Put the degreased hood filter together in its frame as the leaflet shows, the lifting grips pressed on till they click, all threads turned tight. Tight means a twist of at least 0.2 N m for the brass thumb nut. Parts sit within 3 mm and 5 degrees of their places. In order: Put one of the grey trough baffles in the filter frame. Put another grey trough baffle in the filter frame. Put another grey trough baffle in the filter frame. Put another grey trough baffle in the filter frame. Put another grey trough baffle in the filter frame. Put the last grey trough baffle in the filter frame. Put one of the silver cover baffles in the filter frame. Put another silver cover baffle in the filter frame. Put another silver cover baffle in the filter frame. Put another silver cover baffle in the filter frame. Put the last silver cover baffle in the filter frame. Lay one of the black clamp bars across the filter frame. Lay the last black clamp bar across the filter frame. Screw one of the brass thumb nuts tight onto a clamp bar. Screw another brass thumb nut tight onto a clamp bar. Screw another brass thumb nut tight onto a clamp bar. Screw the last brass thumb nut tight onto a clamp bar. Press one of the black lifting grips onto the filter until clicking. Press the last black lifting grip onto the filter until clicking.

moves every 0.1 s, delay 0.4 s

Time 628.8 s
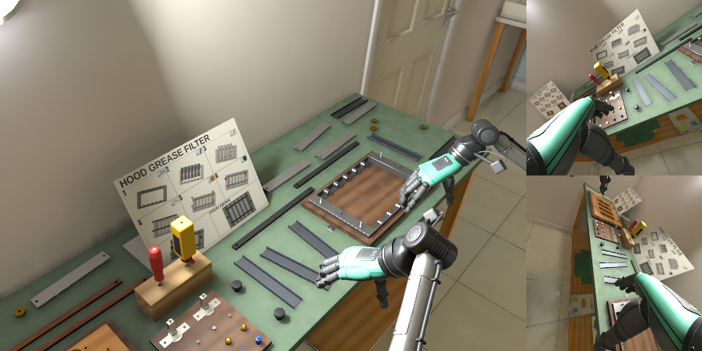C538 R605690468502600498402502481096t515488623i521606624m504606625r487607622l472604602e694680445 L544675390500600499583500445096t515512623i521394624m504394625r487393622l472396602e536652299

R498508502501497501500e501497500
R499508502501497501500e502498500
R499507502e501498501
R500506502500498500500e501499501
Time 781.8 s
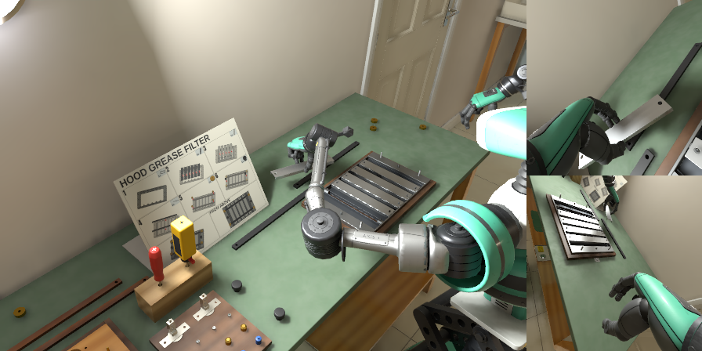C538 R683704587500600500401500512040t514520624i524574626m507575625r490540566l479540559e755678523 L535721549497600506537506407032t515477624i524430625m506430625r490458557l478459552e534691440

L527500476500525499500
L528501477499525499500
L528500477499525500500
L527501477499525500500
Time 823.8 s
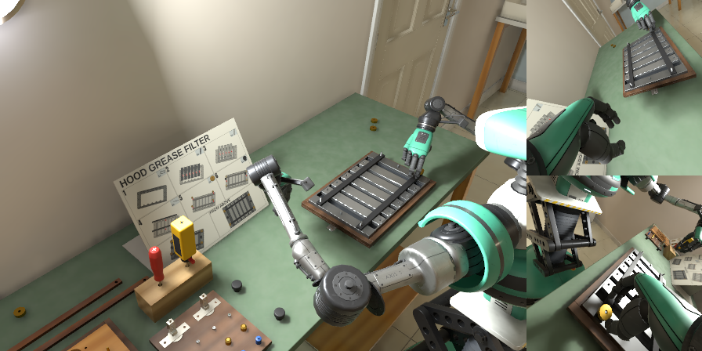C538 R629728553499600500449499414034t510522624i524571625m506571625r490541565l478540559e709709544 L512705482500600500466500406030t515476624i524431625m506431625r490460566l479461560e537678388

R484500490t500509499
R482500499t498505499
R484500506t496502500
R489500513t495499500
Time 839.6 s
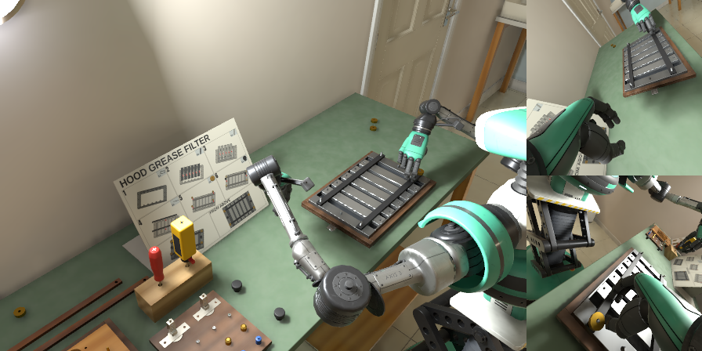C538 R625728551500600500450500414030t513527624i524571625m506571625r490540566l479539560e706709544 L512705482500600500466500406030t515476624i524431625m506431625r490460566l479461560e537678388

R505499482t505503499
R497500482t503505499
R489499486t501506499
R483500491
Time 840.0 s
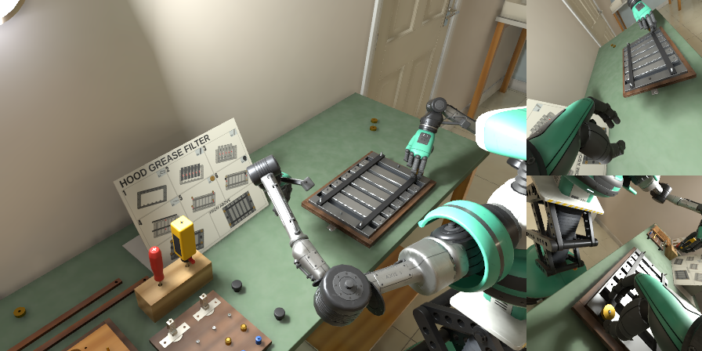C538 R632729553500600500450500414038t512518625i524571625m506571625r490540566l479539560e711709543 L512705482500600500466500406030t515476624i524431625m506431625r490460566l479461560e537678388

R482500499t497504500
R483500507t494502500
R489500514
R495500517t497498500
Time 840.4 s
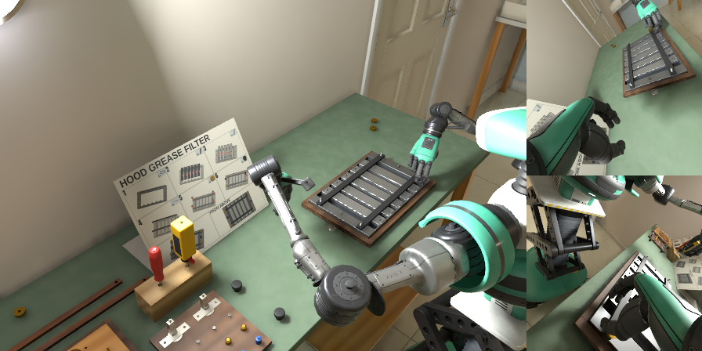C538 R632729546500600500450500414035t519521624i524571625m506571625r490540566l479539560e713710542 L513705482500600500466500406030t515476624i524431625m506431625r490460566l479461560e537678388

R504500517t498496500
R510500515
R516500509t501495501
R518500503
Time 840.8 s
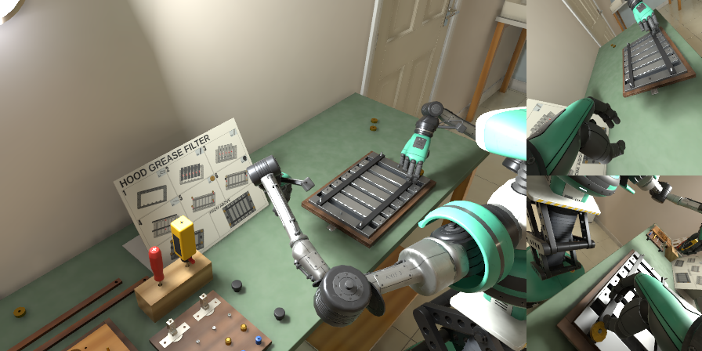C538 R625728548500600500450500414030t515527624i524571625m506571625r490540566l479539560e706710543 L512705482500600500466500406030t515476624i524431625m506431625r490460566l479461560e537678388

R515499502t504497501
R509499504t504500500
R504500504t503501500
Rt500502500
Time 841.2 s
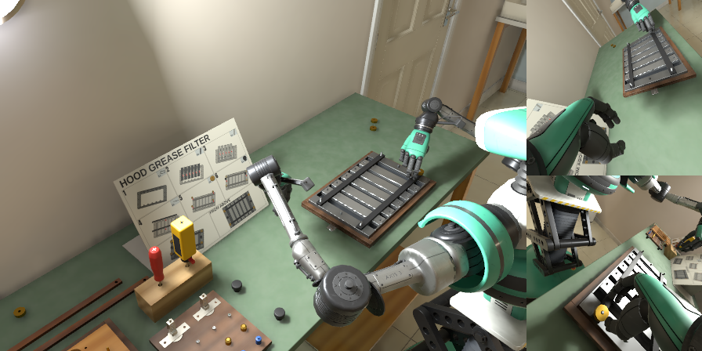C538 R628729553500600500450500414033t511523624i524571625m506571625r490540566l479539560e707709544 L512705482500600500466500406030t515476624i524431625m506431625r490460566l479461560e537678388

R500500501
hold
hold
Rt500506500i500496501m500495500
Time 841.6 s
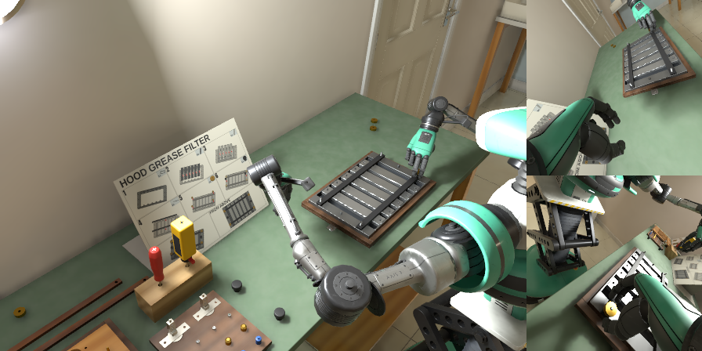C538 R632729555500600500450500414035t516521625i524571625m506571625r490540566l479539560e711709543 L512705482500600500466500406030t515476624i524431625m506431625r490460566l479461560e537678388

hold
Rt500506500i500495500m500495500
Rt500505500i500493500m500495500
Rt500500499i500494500m500495500
Ri500499500m500495500
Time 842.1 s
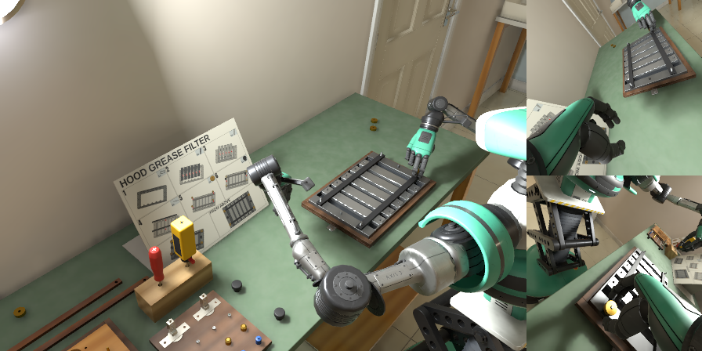C538 R632729555500600500450500414032t515524625i524570625m506570625r490540566l479539560e711709543 L512705482500600500466500406030t515476624i524431625m506431625r490460566l479461560e537678388

Rt500509498i499496499m500498499
Rt502521495i499491497m500494497r500500497l500500498
Rt502524493i499489496m500492496
Rm500491496r500500497l501500497
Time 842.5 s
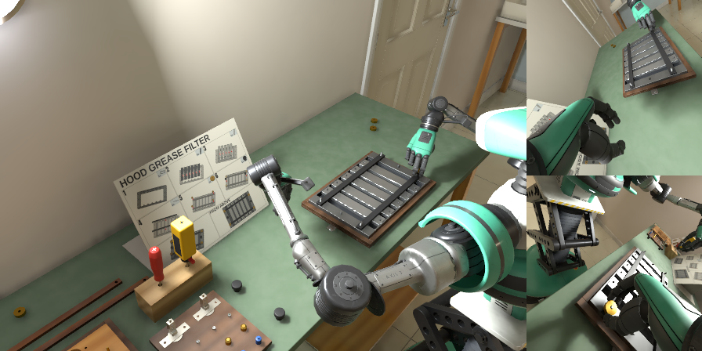C538 R632729555500600500450500414022t515527625i524564626m506564626r490540566l479539560e711709543 L512705482500600500466500406030t515476624i524431625m506431625r490460566l479461560e537678388

Rt501522493i498489496m500490496r500500497
Rt501523492r500500497l501501497
R500499500500507501500i497489496r500500497e509497499
R500499500500520500500t502524492m499490495r500500497l500500498
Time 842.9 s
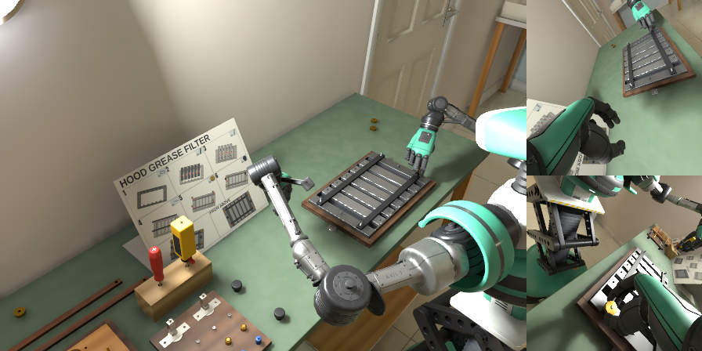C538 R632729555500600500450500414019t516530624i524563626m506563625r490540564l479539558e711709543 L512705482500600500466500406030t515476624i524431625m506431625r490460566l479461560e537678388

R500499499500531500500i498488496m499489495r500501497l500500498
R500499499500535500500t503525491i498487496m499488495l500500498
R500498499500536501500t505525491l500501498
R500498499500536500500t507521493i497490497m499491496r499501498
